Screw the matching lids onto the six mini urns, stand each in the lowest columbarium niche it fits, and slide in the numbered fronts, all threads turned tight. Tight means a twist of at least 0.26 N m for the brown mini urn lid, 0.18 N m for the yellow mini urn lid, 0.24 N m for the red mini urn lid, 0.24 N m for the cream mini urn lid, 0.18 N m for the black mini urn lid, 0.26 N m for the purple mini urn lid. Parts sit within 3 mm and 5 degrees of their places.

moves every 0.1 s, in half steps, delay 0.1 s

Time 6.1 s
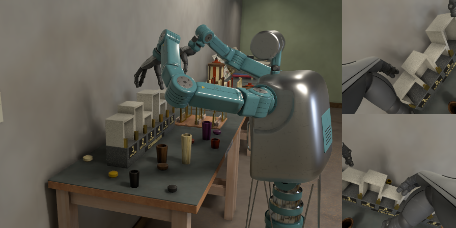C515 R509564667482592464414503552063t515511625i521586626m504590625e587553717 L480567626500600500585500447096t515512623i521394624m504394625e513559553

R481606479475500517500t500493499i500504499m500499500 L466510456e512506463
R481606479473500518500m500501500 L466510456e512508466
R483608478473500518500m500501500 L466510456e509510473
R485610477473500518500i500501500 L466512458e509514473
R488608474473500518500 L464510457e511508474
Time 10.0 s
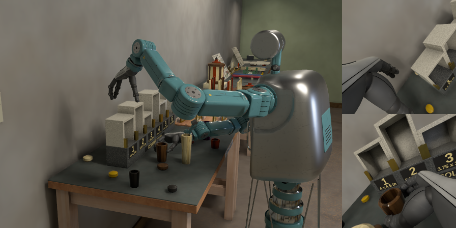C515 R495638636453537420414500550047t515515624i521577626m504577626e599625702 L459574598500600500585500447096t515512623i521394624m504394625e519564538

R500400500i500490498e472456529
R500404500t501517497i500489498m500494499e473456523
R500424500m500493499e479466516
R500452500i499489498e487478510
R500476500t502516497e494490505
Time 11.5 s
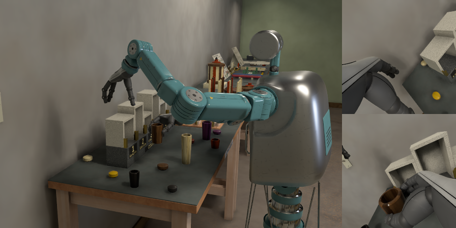C515 R489614616458537417411500545044t516517624i521576625m504576625e585615696 L456573576500600500588500452096t515512623i521394624m504394625e518564524

B489559536
B489559537
B489556535
B491550531
Rt500517497 B493541525
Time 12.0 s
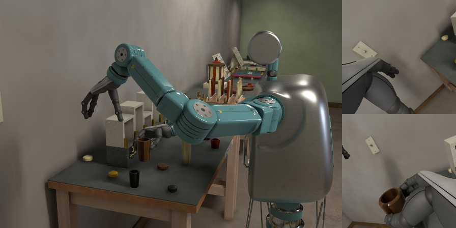C515 R479614561471538412405500532044t516517624i521576625m504576625e560615651 L452574517500600500594500465096t515512623i521394624m504394625e522564471

B495529518
B497515510
hold
hold
hold
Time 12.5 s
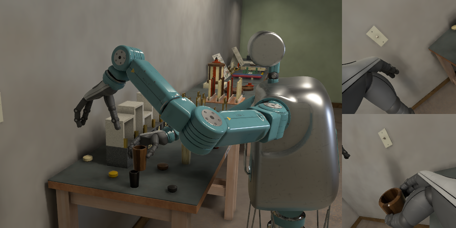C515 R478614548474537411404500528044t515517624i521576625m504576625e556615641 L452573503500600500595500469096t515512623i521394624m504394625e524564459

hold
hold
hold
hold
R503488508500504500500 L504506509t500496501i500505501m500505500
R507472520500510500500 L509514521t500490501i500510501m500511500
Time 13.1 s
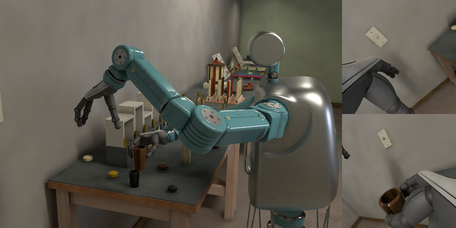C515 R478614548474537411404500528044t515517624i521576625m504576625e556615641 L452574503500600500595500469096t515512623i521395624m504394625e524565459

R515448539500520500500 L516524541t500490501i500512501m500512500
R519430554500528500500 L524534557t500488500i500512500m500512500
R523418566500532500500e496488518 L529544571t500496501i500502500m500501500
R525416572500534500500e492480519 L531548577t500483501i500510501m500505500
R524420577500536500500e492476519 L532548578t500496500i500503500m500504500
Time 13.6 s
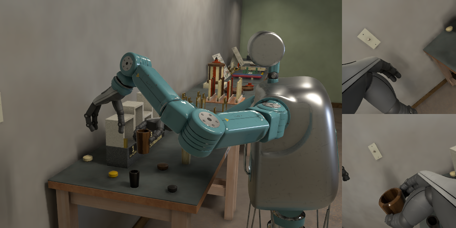C515 R482597561455537419413500549044t515517624i521576625m504576625e556614645 L458582517500600500595500469075t515498625i521409626m504407625e523568460

R524428585500536500500e492476519 L534548580t500500499
R525442592500534500500e499482528 L534550580t500502499
R524462600500532500500e508490537 L534550580t501485499i500509500m500506500
R524480607500528500500e522498549 L532548578t500500499i500499500m500501500
R524498610502524499500e535506559 L532548578t500504500i500498500
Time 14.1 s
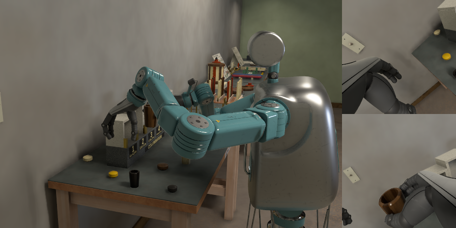C515 R487583586433537436431500573044t515517624i521576625m504576625e558610654 L466595538500600500595500469055t516486625i521417626m504415625e517571468

R522514611502522499500e549514564 L532548578
R523526609500520500500e561518567 L531548580
R523534606500516500500e572520568 L534550580
R522538604500514500500e581518566 L534550580
R522544601500512500500e589516563 L534550580
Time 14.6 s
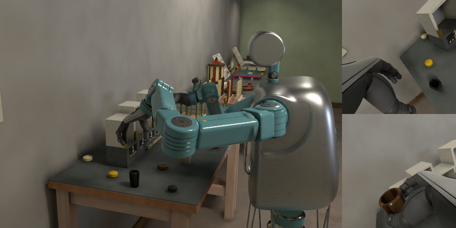C515 R492588615423537449445500583044t515517624i521576625m504576625e574615672 L474608559500600500595500469066t515494625i521413626m504413625e509576482

R523550599500512500500e596510560 L532548578
R523554599500510500500e603504555 L532548578
R524556597500508500500e603496549 L532548578
R526556596500508500500e602488545 L532550578
R526556596502510499500e596478537 L532550578
